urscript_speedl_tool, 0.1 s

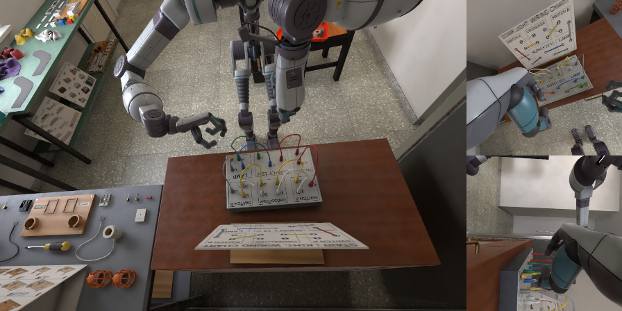R -157 680 459, 68 45 -57, 72 -26 65, 13, tips 21 34 134, 26 79 135, 9 55 84. L 56 474 432, -10 87 49, -17 -50 85, 8, tips 24 -38 133, 26 -78 136, 9 -54 93. Base. Camera 799, -14 86 49, 99 16 0

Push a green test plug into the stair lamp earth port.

speedl(in_tool([0.011, -0.003, -0.215, 0.00, 0.00, 0.00]), a=5) # right
rq_move(197) # right
set_thumb([-0.002, -0.035, 0.017]) # right
set_index([-0.008, 0.035, -0.001]) # right
set_middle([0.000, -0.008, 0.022]) # right
speedl(in_tool([0.000, 0.000, 0.000, 0.00, 0.00, 0.00]), a=5) # left
rq_move(238) # left
set_thumb([0.000, 0.000, 0.000]) # left
set_index([0.000, 0.000, 0.000]) # left
set_middle([0.000, 0.000, 0.000]) # left
set_base([0.000, 0.000, 0.00])
